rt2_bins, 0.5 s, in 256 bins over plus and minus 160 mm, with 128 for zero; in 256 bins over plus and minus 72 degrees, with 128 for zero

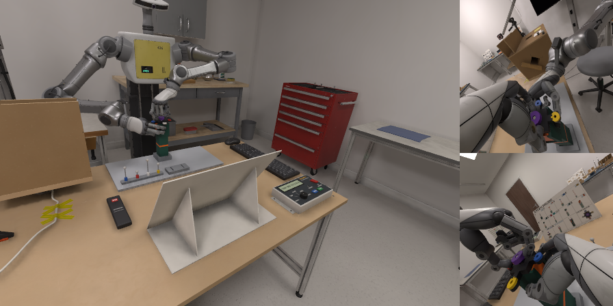R 563 -137 179, 0 95 -31, 100 0 0, 39, tips 14 22 134, 26 77 136, 6 77 135, -11 47 60. L 559 -131 224, -2 2 -100, -35 94 2, 17, tips 16 -27 122, 18 -74 123, 7 -47 74, -11 -44 65. Base. Camera 1585 -525 557, -70 58 -42, 60 80 10

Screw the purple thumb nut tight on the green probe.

0 128 128 128 128 128 128 196 128 128 128 128 128 128 128 128 128 128 128 128 129 128 129 127 127 225 213 128 128 128 128 128 128 127 127 131 128 128 131 128 128 128
